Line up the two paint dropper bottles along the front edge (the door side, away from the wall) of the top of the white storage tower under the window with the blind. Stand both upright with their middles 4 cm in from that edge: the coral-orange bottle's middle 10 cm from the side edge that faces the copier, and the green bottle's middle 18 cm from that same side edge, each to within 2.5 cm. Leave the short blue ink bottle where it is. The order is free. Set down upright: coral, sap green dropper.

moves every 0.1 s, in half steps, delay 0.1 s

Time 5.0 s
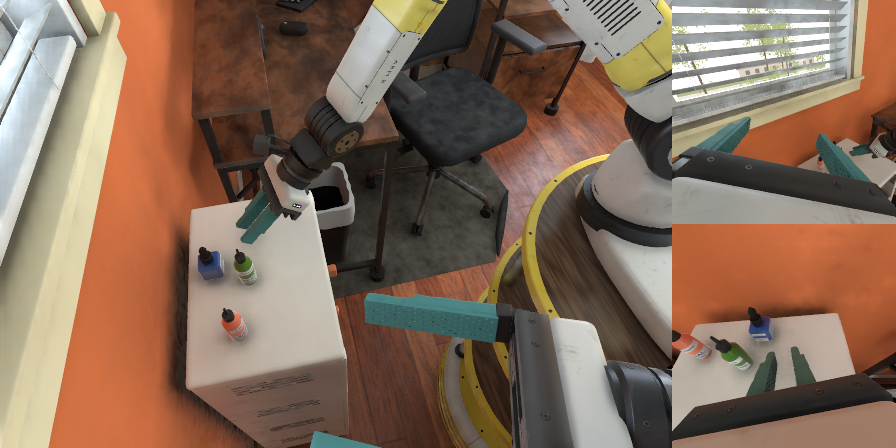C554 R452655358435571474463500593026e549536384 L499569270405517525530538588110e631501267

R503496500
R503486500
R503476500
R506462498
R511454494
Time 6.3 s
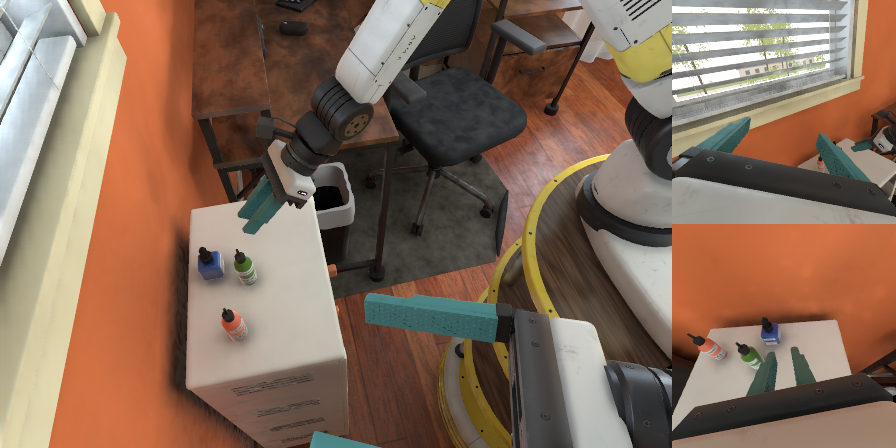C554 R455645356435571474463500593026e555529385 L499569270405517525530538588110e631501267

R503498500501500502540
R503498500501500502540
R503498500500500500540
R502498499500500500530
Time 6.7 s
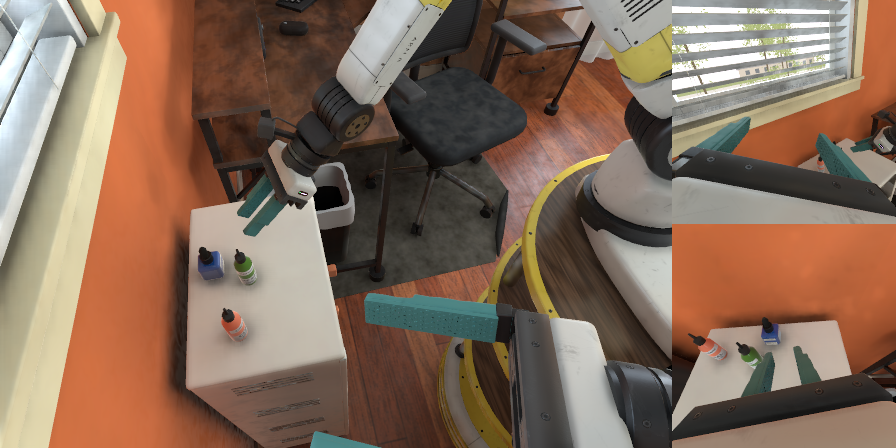C554 R455645356434570474463500593045e555529384 L499569270405517525530538588110e631501267

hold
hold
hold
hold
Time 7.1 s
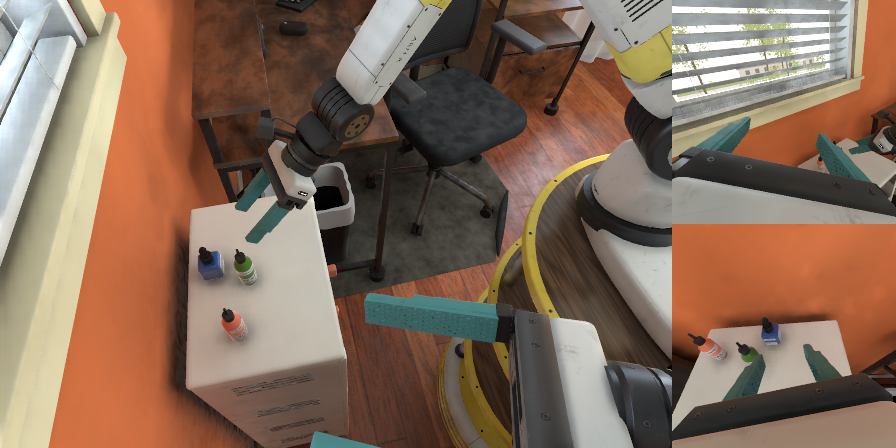C554 R455645356434570474463500593070e555529384 L499569270405517525530538588110e631501267

R503496500
R506488495500502500500
R508476488500504500500
R515460477500510500500
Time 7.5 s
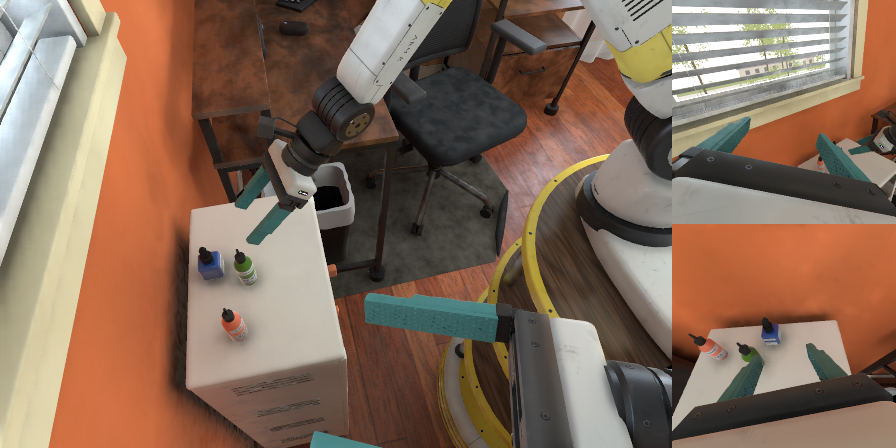C554 R456644355434571474464500593075e557527382 L499569270405517525530538588110e631501267

R520452468500516500500
R523454453498520501500
R523470446501522502500
R511506453501518502500
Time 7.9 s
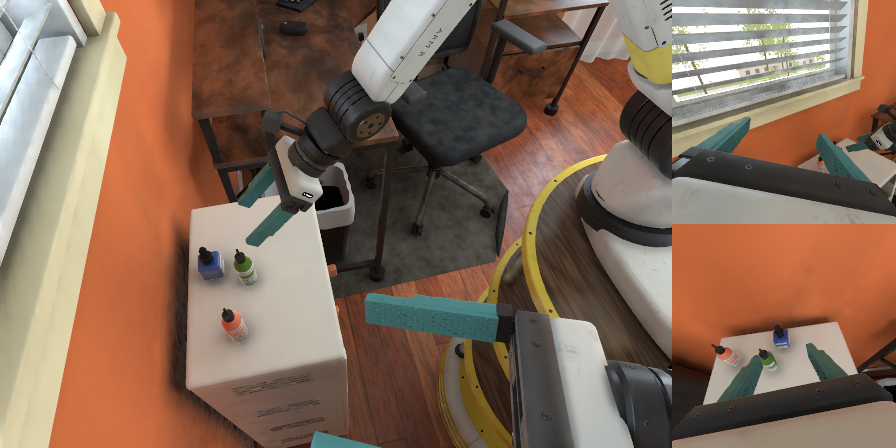C554 R459636349431570480473501596075e562520369 L500569270405517525530538588110e631501267

R496544460501512502500e472528402
R483566475e454548414
R475568482500502500500e449556431
R474560490e454554450
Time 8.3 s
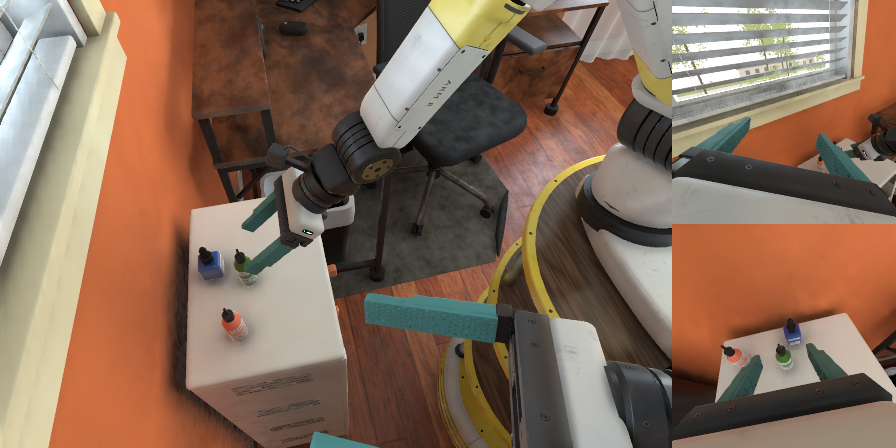C554 R459643340430570487482500598075e558523348 L499569270405517525530538588110e631501267

R478548495e463548461
R482534497
R487520497
R494508499
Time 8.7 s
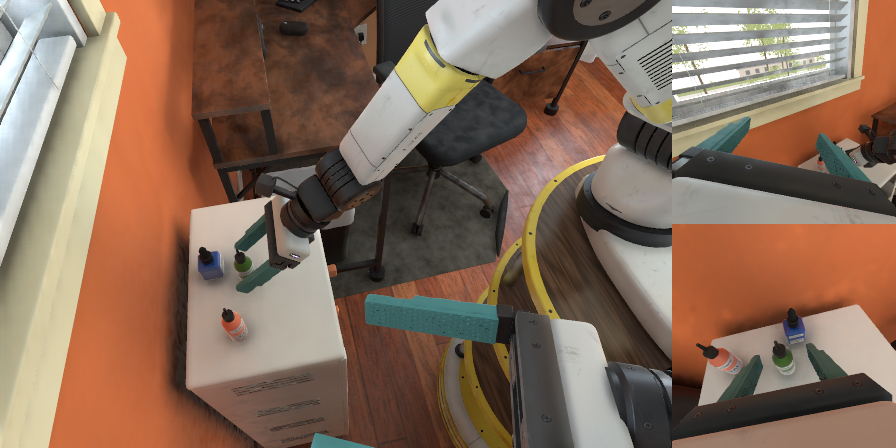C554 R453654338430570487483500598075e550533340 L500569270405517525530538588110e631501267

hold
hold
R501500502500500500460
R501500502500500500460
R503498500500500500460
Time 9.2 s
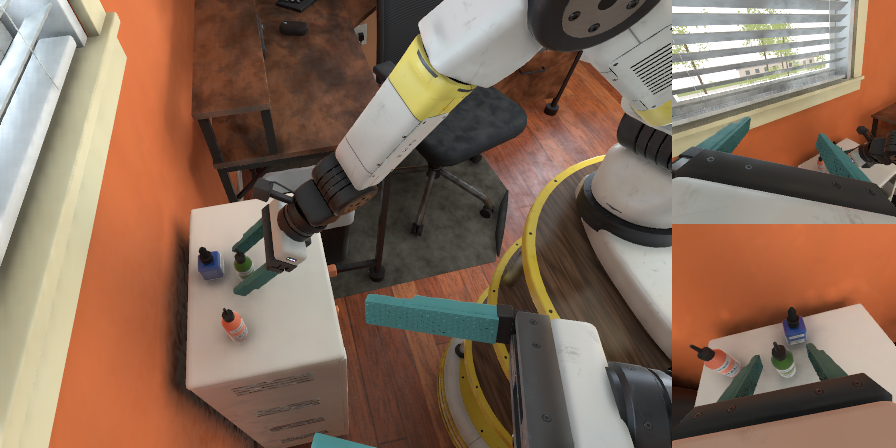C554 R452656338430570488483500598075e549535339 L500569270405517525530538588110e631501267

hold
R503498500500500500463
hold
hold
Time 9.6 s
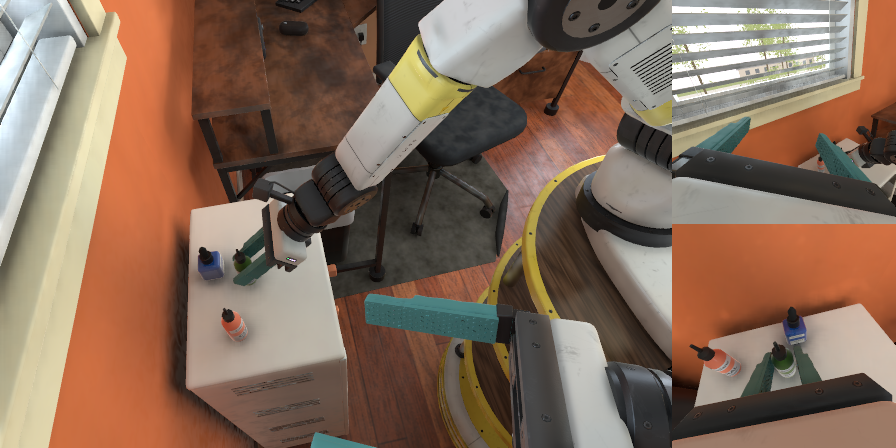C554 R452655338430570488483500598035e549535339 L499569270405517525530538588110e631501267

hold
R501496502
R501488502e505498491
R503476500501500502495
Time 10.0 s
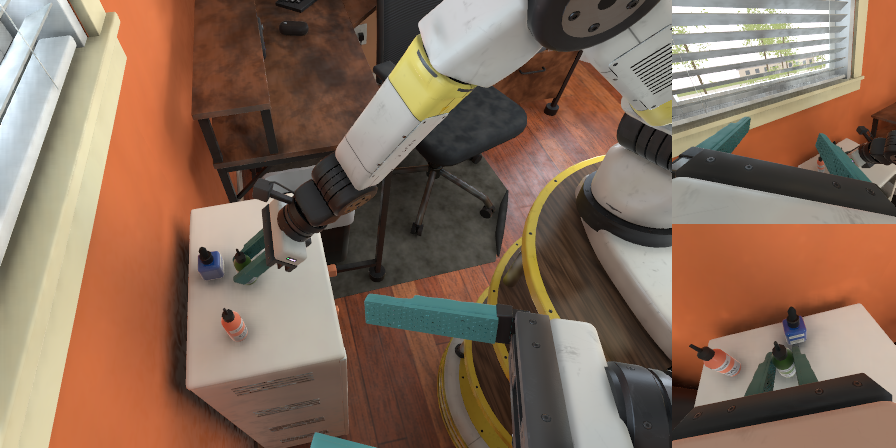C554 R452655338430570488483500599029e550534339 L499569270405517525530538588110e631501267

R508462501e519480495
R514454504e526472500
R517462505e523478500
R518478503e515486496
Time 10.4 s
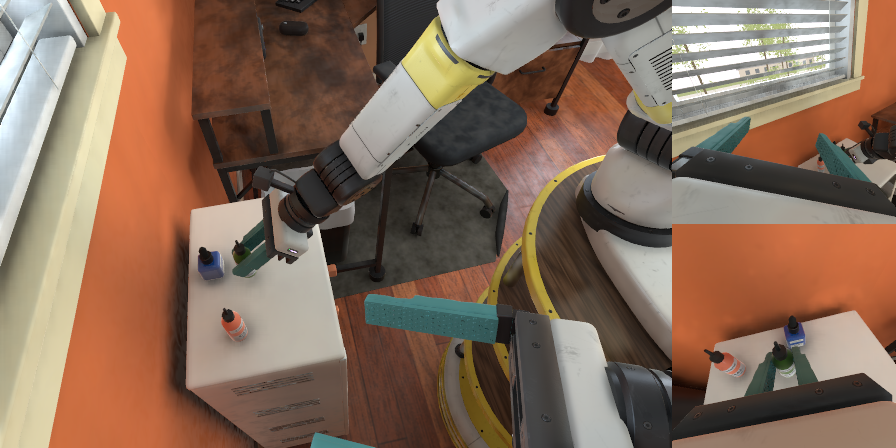C554 R454647338429570488483499598029e555529338 L500569270405517525530538588110e631501267

R512490506e506496495
hold
hold
hold
